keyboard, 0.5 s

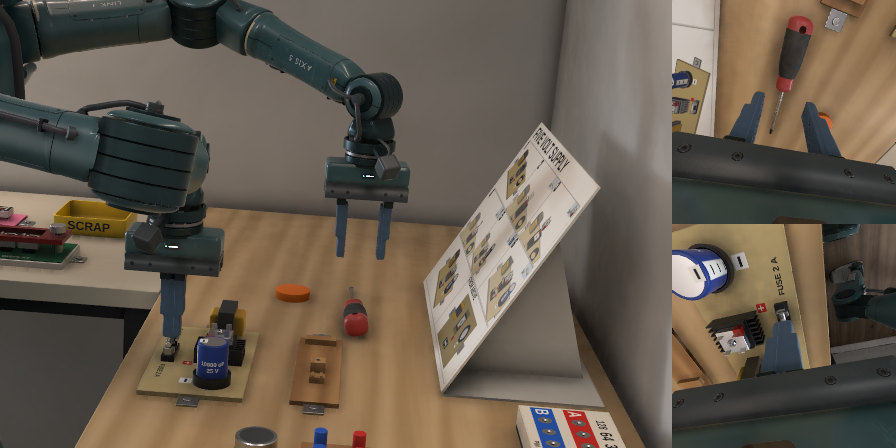R -162 482 1270, 0 100 0, -100 0 2, 0. L 65 426 1468, 0 100 0, -100 0 -4, 44. Base. Camera 1346, 2 26 97, 100 -7 0

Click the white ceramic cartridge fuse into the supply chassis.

R> f14
